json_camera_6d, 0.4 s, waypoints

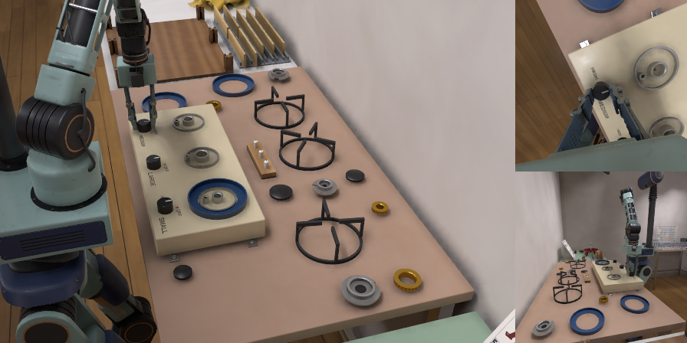R -311 -139 1684, 0 81 59, 98 -10 14, 35. Base. Camera 966, 0 -81 -59
{"arm": {"position": [-0.311, -0.139, 1.684], "rotation": [-0.177, -0.578, 0.797, 0.984, -0.104, 0.143], "gripper": 0.035}, "base": [0.000, 0.000, 0.000]}

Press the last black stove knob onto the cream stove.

{"arm": {"position": [-0.311, -0.131, 1.690], "rotation": [-0.177, -0.578, 0.797, 0.984, -0.105, 0.142], "gripper": 0.000}, "base": [-0.001, 0.000, 0.000]}
